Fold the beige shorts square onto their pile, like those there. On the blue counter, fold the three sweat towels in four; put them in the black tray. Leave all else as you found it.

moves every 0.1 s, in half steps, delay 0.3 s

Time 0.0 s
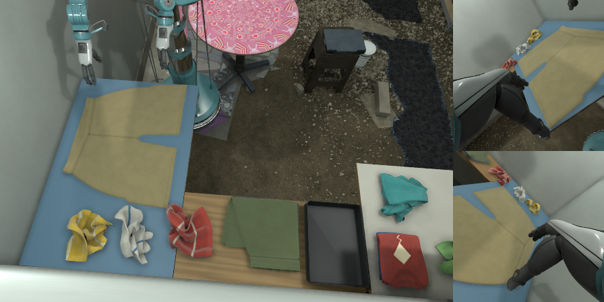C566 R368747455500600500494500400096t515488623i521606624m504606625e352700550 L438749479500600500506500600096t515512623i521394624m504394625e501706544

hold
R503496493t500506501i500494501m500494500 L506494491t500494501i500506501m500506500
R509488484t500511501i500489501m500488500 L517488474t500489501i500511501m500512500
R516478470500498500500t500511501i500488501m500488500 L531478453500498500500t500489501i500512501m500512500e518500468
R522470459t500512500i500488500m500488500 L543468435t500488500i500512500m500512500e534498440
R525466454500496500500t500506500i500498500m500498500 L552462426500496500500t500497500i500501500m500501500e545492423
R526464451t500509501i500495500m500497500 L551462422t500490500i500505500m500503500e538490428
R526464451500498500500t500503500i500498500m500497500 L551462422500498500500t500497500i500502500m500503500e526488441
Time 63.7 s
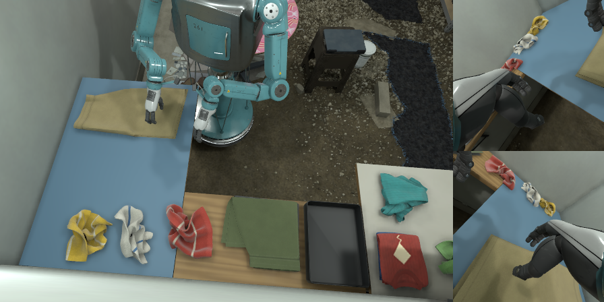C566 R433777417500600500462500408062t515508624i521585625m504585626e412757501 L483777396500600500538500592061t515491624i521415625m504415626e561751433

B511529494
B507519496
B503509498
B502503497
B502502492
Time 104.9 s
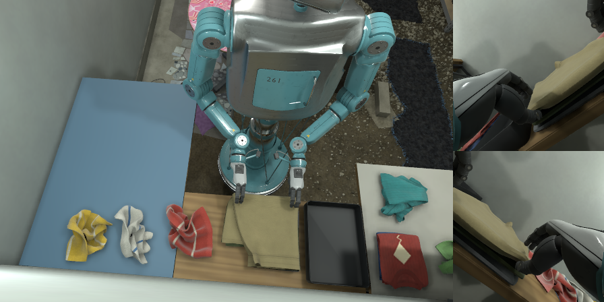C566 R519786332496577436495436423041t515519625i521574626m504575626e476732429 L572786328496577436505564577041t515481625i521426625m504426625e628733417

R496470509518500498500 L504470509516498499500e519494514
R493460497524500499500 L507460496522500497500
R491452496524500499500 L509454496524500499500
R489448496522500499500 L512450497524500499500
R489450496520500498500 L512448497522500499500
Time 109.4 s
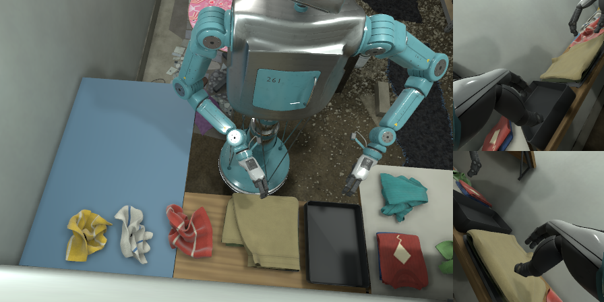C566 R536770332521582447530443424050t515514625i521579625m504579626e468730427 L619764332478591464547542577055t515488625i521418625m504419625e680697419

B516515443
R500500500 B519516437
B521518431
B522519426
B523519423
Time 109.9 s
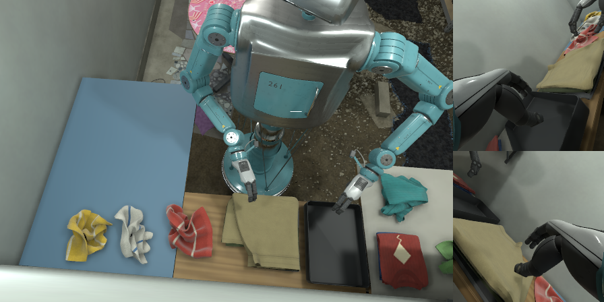C566 R523770328510582443514443419050t515514625i521579625m504579626e476730435 L604764311471591469562542566055t515488625i521418625m504419625e682697386

B524519422
B523520423
B522520424
B522519427
B521517431
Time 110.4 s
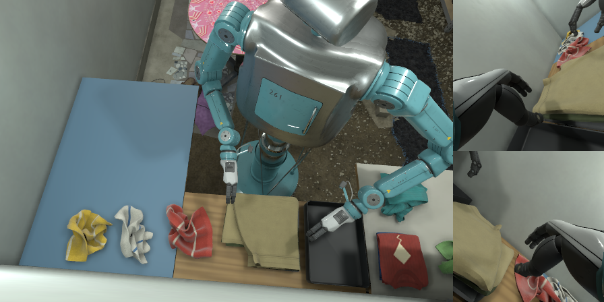C566 R505770328494582443492443418050t515514625i521579625m504579626e490730443 L579764289464591478578542547055t515488625i521418625m504419625e673696337

B519516437
B517514443
B514513451
B511511461
B508508471
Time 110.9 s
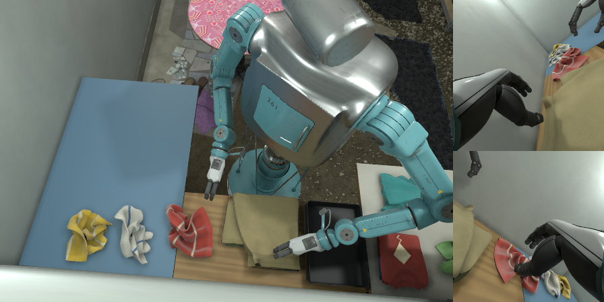C566 R489770331480582446471443423050t515514625i521579625m504579626e503730447 L550764275460591488587542526055t515488625i521418625m504419625e653696298

B506505480
B503502490
hold
hold
hold
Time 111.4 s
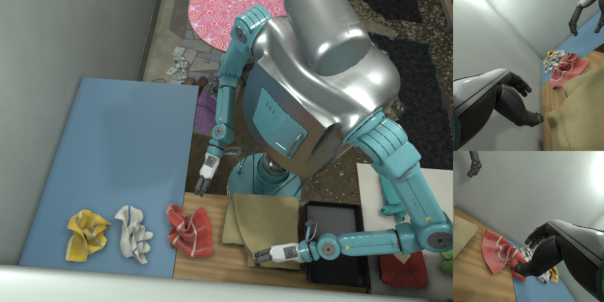C566 R483770334475582449463443427050t515514625i521579625m504579626e509730448 L538764272459591492589542517055t515488625i521418625m504419625e643696284

hold
L500506498
L499514496
L498522492500502502500
L498528490
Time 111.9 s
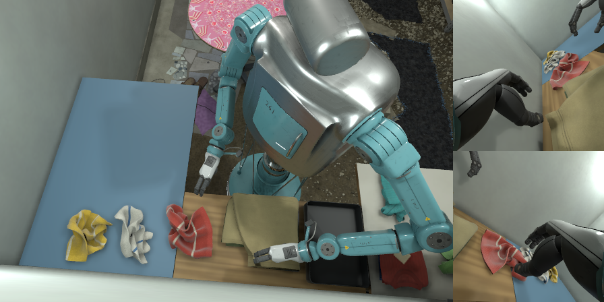C566 R483770334475582449464443427050t515514625i521579625m504579626e509730448 L538765272459591492589542517055t515488625i521418625m504419625e643697284

L497530488498502502500
L496530491499502504500
L496532491
L496532491500502502500
L494532491499504504500
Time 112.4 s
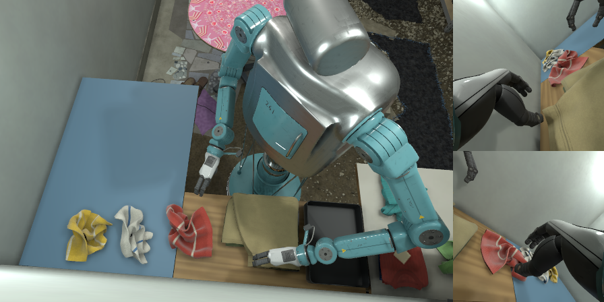C566 R483770334475582449464443427050t515514625i521579625m504579626e509730448 L538772270456590493588544515055t515488625i521418625m504419625e641704288

L490530492499504504500
L486528493
L483526496
L479524498
L473518500
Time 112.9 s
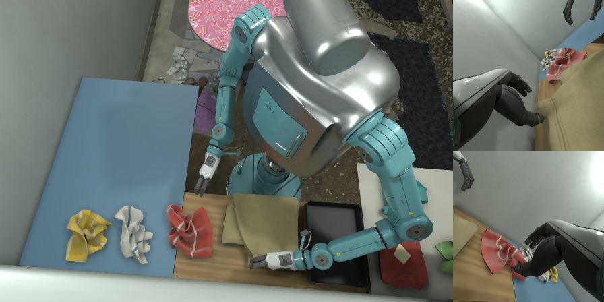C566 R483770334475582449464443427050t515514625i521579625m504579626e509730448 L535780267454588493587547513055t515488625i521418625m504419625e636711293

L471514500
L470512502
L469508500
L467504501
L474504502
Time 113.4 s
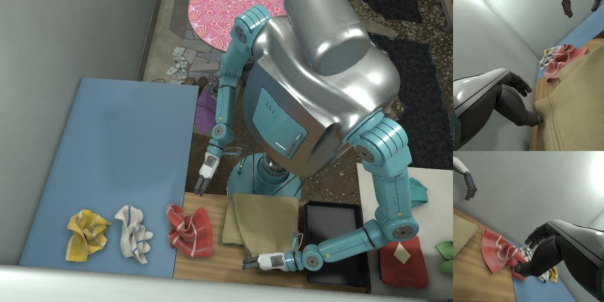C566 R483770334475582449464443427050t515514625i521579625m504579626e509730448 L529785267454588493587547513055t515488625i521418625m504419625e629716293

L480502502
hold
hold
hold
hold
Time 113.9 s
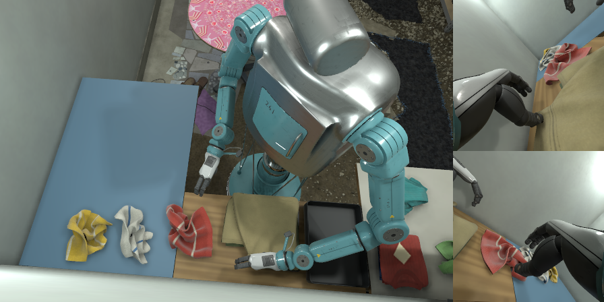C566 R483770334475582449464443427050t515514625i521579625m504579626e509730448 L523785268454588493588547513055t515488625i521418625m504419625e624717291

hold
hold
Lt500500499
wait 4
Lt500500501
hold
hold
L500490500
L496476501
L485466505500502502500
L473464508499504504500
L459472511499506506500
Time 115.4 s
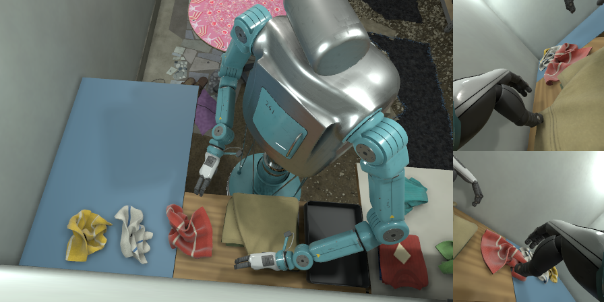C566 R483770334475582449464443427050t515514625i521579625m504579626e509730448 L522783268454588493588547513055t515488625i521418625m504419625e625716290

L452482512500508508500
L448490515500508508500
L446494516499508506500
L446494514499506504500
L446496516501506504500
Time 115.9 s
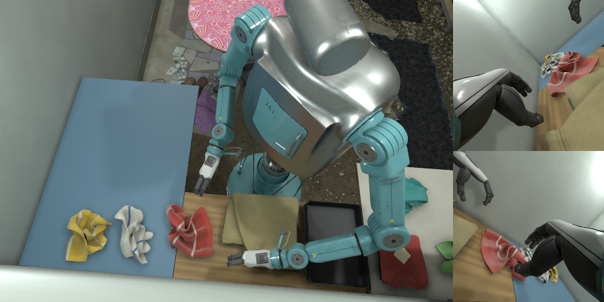C566 R483770334475582449464443427050t515514625i521579625m504579626e509730448 L513777270449586495586551508055t515488625i521418625m504419625e619716287

L456498514501504504500
L469498509
L485498505
L496498501500502500500
L500500500
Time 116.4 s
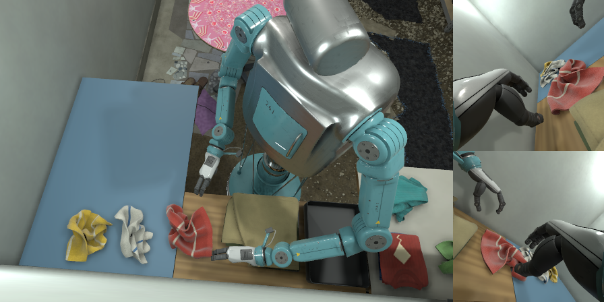C566 R483770334475582449464443427050t515514625i521579625m504579626e509730448 L500776274446584498584554504055t515488625i521418625m504419625e609718286

hold
hold
R493506497500494500500t501503500i500499500m500499500 L498504500t500495500i500505500m500505500
R486514493500486500500t501508499i500496499m500497499 L496510501
R478522490500480500500t500504500i500498500m500497500 L492516500498500502500i500505500m500505500
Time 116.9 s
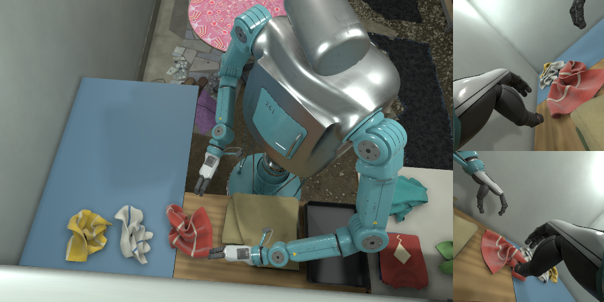C566 R483770334475582449464443427050t515514625i521579625m504579626e509730448 L499776275446584498584554503055t515488625i521418625m504419625e609718286

R475528487500474500500t500504500i500498500m500498500 L490518500t500499500i500501500m499500500
R472530485500470500500t500509499i500494500m500496500 L490520502500502502500t500494499i500504500m500502500
R472528485500470500500t500499500i500499500m500499500 L490520502t500499500i500502500m500501500
R475526487500472500500 L490520502500502502500t500496500i500503500m500502500
R479526486500470500500 L490518502t500501500i500499500
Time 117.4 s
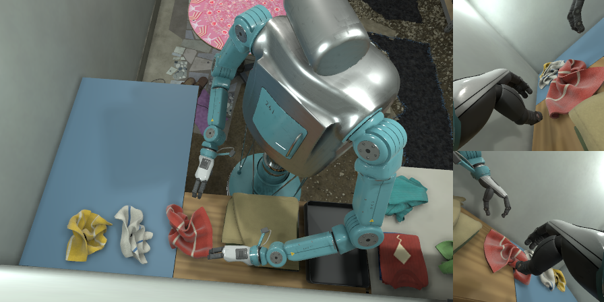C566 R479775332483582445476443422041t515520624i521576625m504576625e498727445 L497779275445583498583555503046t515484625i521423625m504423625e606721289

R481526486500470500500 L492518502i500499500
R483524487502470500500 L490516500498502502500
R487522488502470500500 L492516500m500499500
R491522486500472500500 L492516500
R494528483500476500500 L492518500
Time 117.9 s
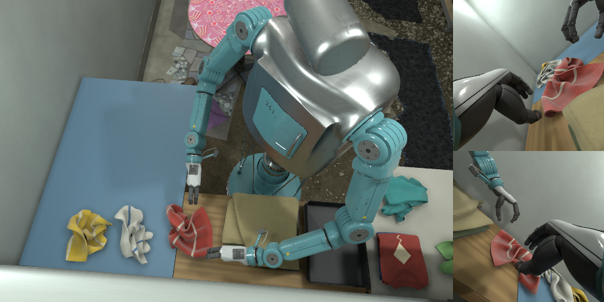C566 R474782328498582442498442418041t515519624i521575625m504575625e488725436 L495784275444583499583556502042t515482624i521425625m504425625e600724293

R497534478500478500500 L488522501
R501538475502480500500 L488524501
R503538475502480500500 L488524501
R506532482502484500500 L492518500
R510520488500488500500 L494514501
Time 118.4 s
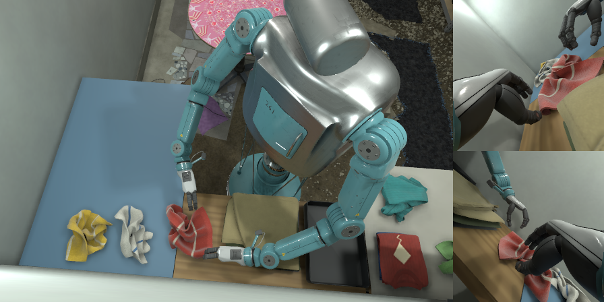C566 R472789323512582443517442420041t515519624i521575625m504575625e485723419 L492789275443582499582557501043t515482624i521425625m504424625e594726297

R507512494
hold
R500502502502500500500 L500500500
hold
hold
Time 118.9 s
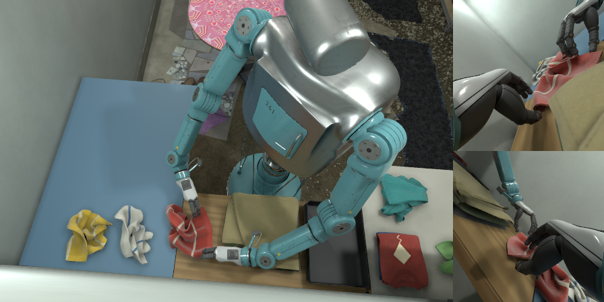C566 R474795319518582445526442423041t515519624i521575625m504575625e487720403 L490793276443582499582557501043t515482624i521425625m504424625e590727298

R500500500
R500500500498502500500
R500500500496504499500 L500502500500500502500
R500500500493506497500
R500498500491510498500 L498502498500502502500
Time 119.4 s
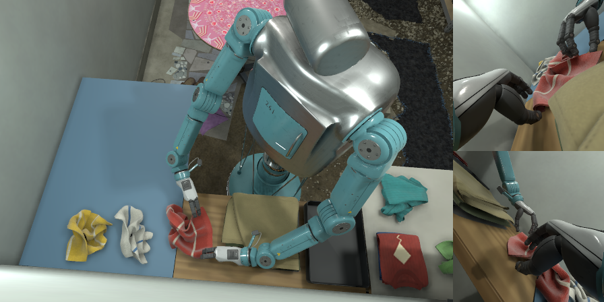C566 R474795320518582445525442422041t515519624i521575625m504575625e487721404 L490793276443582499582557501043t515482624i521425625m504424625e590727298

R502498500489512498500 L496502499500502502500
R502500500487514499500 L496504501500500502500
R502500498487514497500 L496504501500500502500
R503500497487514497500 L498504498500500502500
R503500495487512499500 L496502499
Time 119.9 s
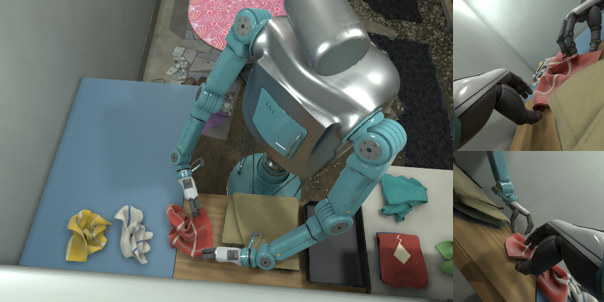C566 R474794319513576436516435426041t515519624i521575625m504575625e490723406 L490794276441581500581559501043t515482624i521425625m504424625e588727299

R503502497489512498500 L496502499500500502500
R505500493493508497500 L492500500
R506500489 L490502500
R505498485e503486465 L490500500
R505500487e502490473 L492502500
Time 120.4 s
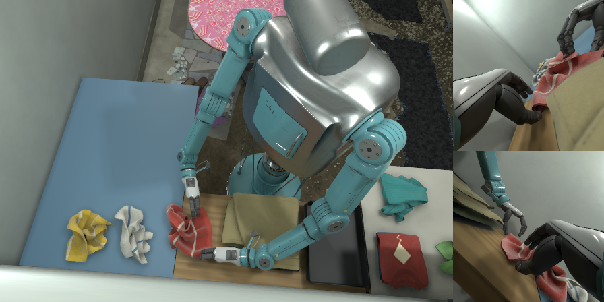C566 R475794318509570429508428431041t515519624i521575625m504575625e494724402 L489794275440580500580560501043t515482624i521425625m504424625e585726300

R507500492500500500500e501496487
R502500498e500498498 L498500500
Re500498500
hold
hold
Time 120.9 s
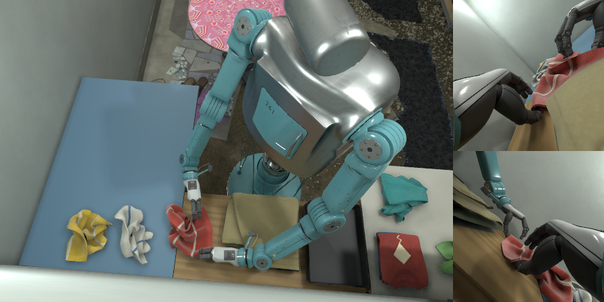C566 R476794315508569428508428431041t515519624i521575625m504575625e494722397 L487794275440580500580560501043t515482624i521425625m504424625e582726300

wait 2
Rt500505500i500495500m500495500 Lt500495500i500505500m500505500
R500502500e503506512 L500502500
R500502502502502500500m500495500e502510520 Li500505500m500505500e493500508
Rt500504500i500495500m500495500e502508520 L500502500t500496500i500505500m500505500
R500502502t500504500m500495500 Lt500496500i500505500m500505500
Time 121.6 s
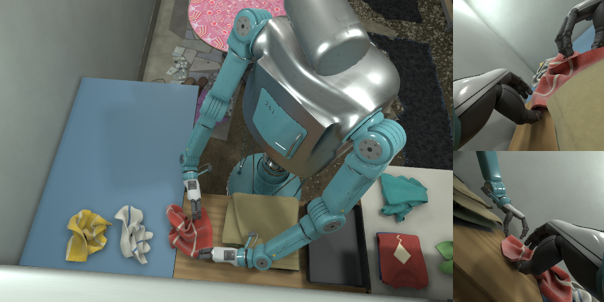C566 R476794315508569428508428431035t515522624i521572625m504571625e494722397 L487794275440580500580560501036t515479624i521428625m504428625e582726300

R500504502502500502500t500504500i500495500m500495500 Li500505500m500505500
Rt500504500i500495500m500495500 Lt500496500i500505500m500505500
R501502504t500504500i500495500m500495500 L500502500t500496500i500505500m500505500
R500500502500502500500t500505500i500495500m500495500 Lt500496500i500506500m500505500
R502502502502502500500t500505500i500495500m500494500 Lt500496500i500506500m500505500
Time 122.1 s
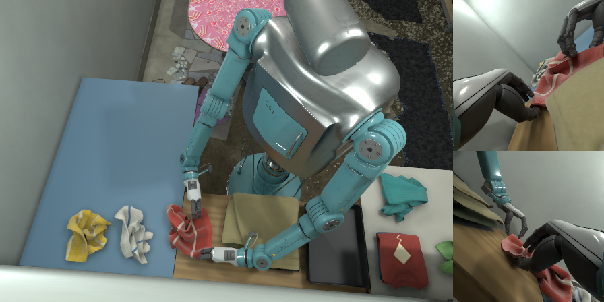C566 R476795316507571430508429430023t515527624i521565625m504564625e495724401 L487795275440580500580560501024t515474624i521435626m504435625e581726301

Rt500504500i500495500m500494500 L500502500t500496500i500506500m500505500
R500500502t500505500i500495500m500494500 Lt500496500i500506500m500505500
R500502502t500505500i500495500m500494500 Lt500495500i500506500m500505500
R500502502502502500500t500505500i500495500m500494500 Lt499495500i500507499m500505500
Rt500505500i500494500m500494500 Lt499495500i500507499m500505500
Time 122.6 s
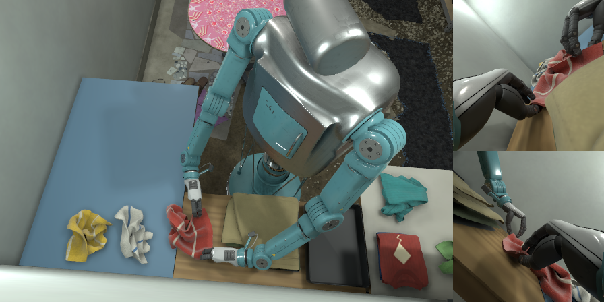C566 R476795316507571430507430429008t515533625i521558625m504556626e495725404 L487795275440580500580560501010t516468624i521443626m504442625e581726301

Rt500505500i500494500m500494500 Lt500495500i500507499m500505500
Rt500506500i500493499m500495499 Lt500493500m500505500
Rt500509499 L500502500t500494499i500503499m500505500
Rt501515495i499490496m501493496 Lt501485495i499511496m501504498
Rt502526489i498483492m501490494 Lt503474489i497519492m501508495
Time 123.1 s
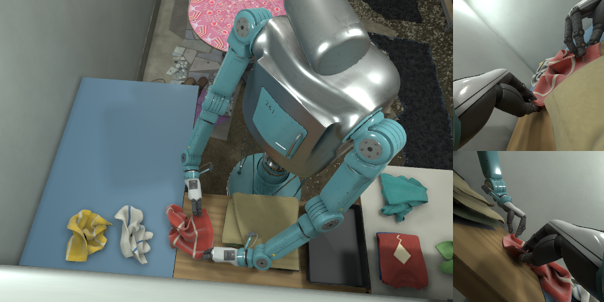C566 R476795317507572431506431428000t515536626i521552626m504550627e495726405 L487795275440580500580560501001t515465626i522448626m504450626e581726301

Rt504535483i497476489m502487492 Lt504465484i496524488m501511493
hold
Rt503533484i496478489m503490494
hold
hold
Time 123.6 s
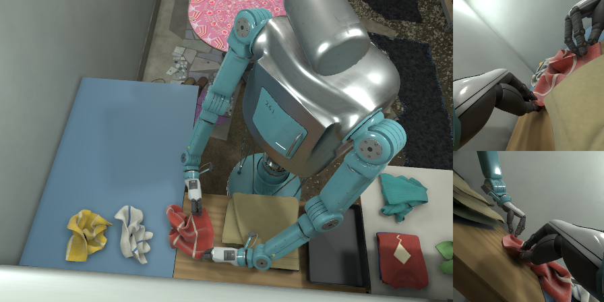C566 R476795317506572431506430428000t516539625i522550626m503546625e495725405 L487795275440580500580560501000t515464625i523449626m506452625e580726301

R498488502502502502500i497478489 L498490498498498500500
R497474505504506501500 L498476500500496498500
R494456509504508501500 L499460504499494496500
R490444510504510501500 L499448506500494498500
R488440511506510501500 L497442507500494498500
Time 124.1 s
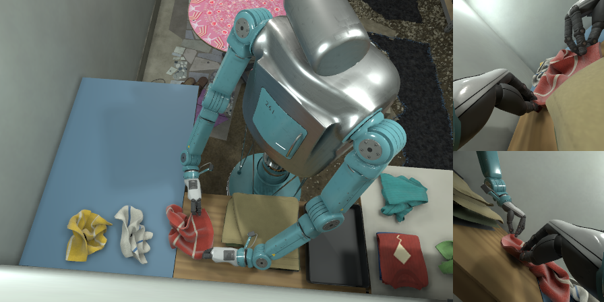C566 R476793317505573432505432427000t516539625i522551626m503546625e495727413 L486793275440580499580560502000t515463625i523449626m507452625e584727301

R488438509506510499500 L498442509500494498500
R486436509504510499500 L498442509500494498500
R484438510504510499500 L498442509502492498500
R483440508506510499500 L496440509502490498500
R481440508506512499500 L496442511502488498500
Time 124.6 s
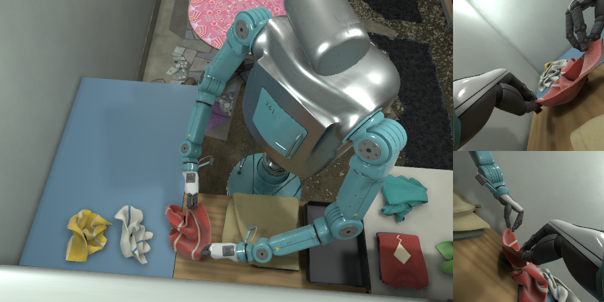C566 R472778320499577436498436423000t516539625i522551626m503546625e489726431 L486779277443582495582558506000t515464625i523449626m507452625e597724293

R482440510504512501500 L497442513500490498500
R480440510504510501500 L499442513500490498500
R479442509506510499500 L498442511500490498500
R479442509506510499500e443446510 L498442511502490498500
R481442508506510499500e449446509 L499442513502490498500
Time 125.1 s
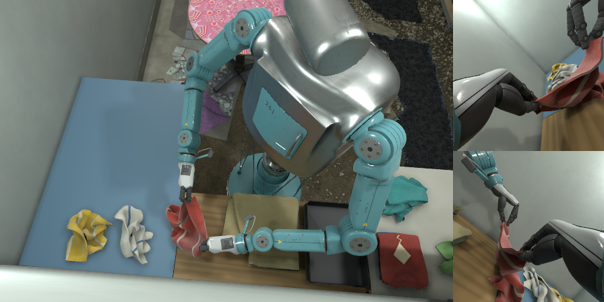C566 R467762323492580440490440421000t516539625i522550626m503546625e477717439 L485763280445583490582556514000t515463625i523449626m507452625e601716282

R482442510506510499500 L499440513500490498500
R484440510506508499500 L498440511500490498500e491476477
R483440508506508499500 L498440511502490498500
R485440505506510499500 L498438511502492498500
R487440505504510499500 L500438510501492496500
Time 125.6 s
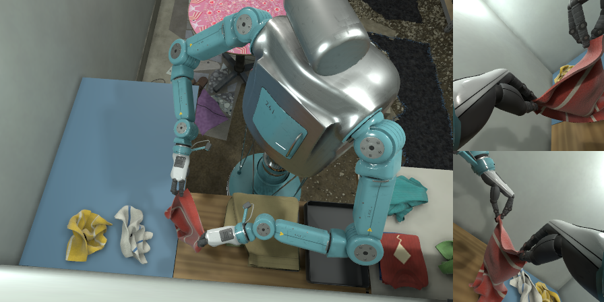C566 R462747325488583446483444419000t516539625i522550626m503546625e465703441 L485748283448584485581554522000t515463625i523449626m507452625e600710276

R487438507504508499500 L500438508501492496500
R485438507504508499500 L498438509502492498500
R487440505504508499500 L498438509502492498500
R489442504504508499500 L500436508502490498500
R489440504504508499500e481458496 L500438510501490496500e469484490
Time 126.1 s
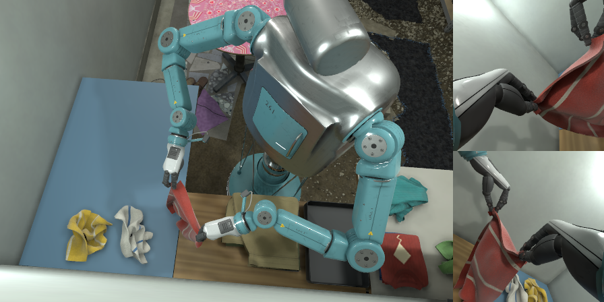C566 R458731327485585450475448418000t516539625i522550626m503546625e458693442 L485732285452586483581551529000t515463625i523449626m507452625e596706272

R489440504504508499500 L498438511499492496500m498509495e467482489
R489440504504508499500 L498438509500492498500e465482491
R490442502503508497500 L500440508502492498500
R494452501503508497500 L499450506502494498500
R496464501 L501464504502496498500
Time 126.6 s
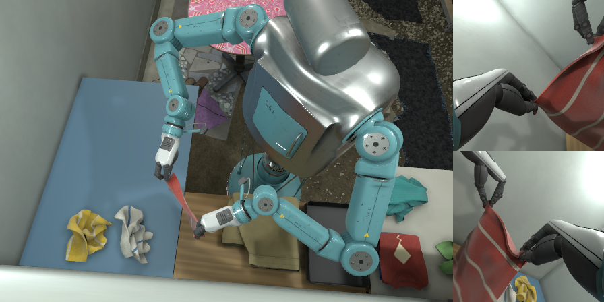C566 R455714329482587455468451419000t516539625i522550626m503546625e454683442 L485714288456587479579548537000t514464625i522449626m504452625e588702270

R498482500 L500480502
R498494500
hold
hold
hold
